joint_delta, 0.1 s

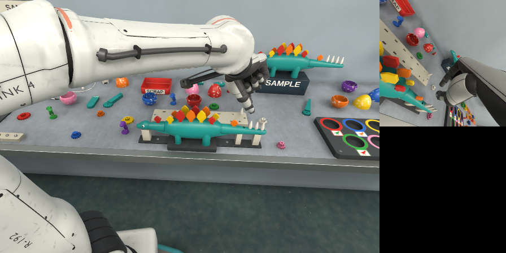R joints 53 -15 118 9 34 -69, 398 -415 120, -3 -46 -89, 97 -23 9, 4, tips 21 47 176, 22 86 178, 9 61 100, -14 58 90, -31 56 81. Torso joints 261. Base. Camera -119 -170 491, 75 -10 -65, -12 -99 1

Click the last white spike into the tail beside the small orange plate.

R449566469459441594500t500500500i500499500m500500504r500500502l500500502
